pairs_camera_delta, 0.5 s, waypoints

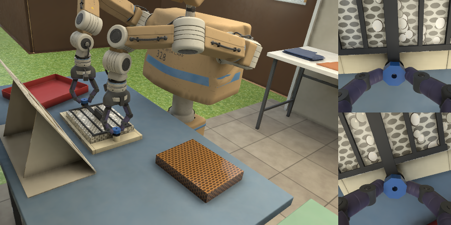R -341 -52 1156, -9 89 45, -94 7 -34, 22, tips 0 -19 146, 0 19 146. L -178 55 976, -9 89 45, 79 -21 57, 22, tips 0 19 145, 0 -20 146. Base. Camera 570, 9 -89 -45

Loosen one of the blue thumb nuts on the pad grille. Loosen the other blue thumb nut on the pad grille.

R: position x=+0 y=-1 z=-1 rotation rx=-0.1 ry=+0.9 rz=+0.5 grip=+7 thumb thumb_x=+0 thumb_y=-5 thumb_z=+0 index index_x=+0 index_y=+5 index_z=+0 | L: position x=+0 y=-2 z=-2 rotation rx=-0.1 ry=+0.9 rz=+0.4 grip=+7 thumb thumb_x=+0 thumb_y=+5 thumb_z=+1 index index_x=+0 index_y=-4 index_z=+0 | base forward=+0 left=+0 turn_left=+0.0
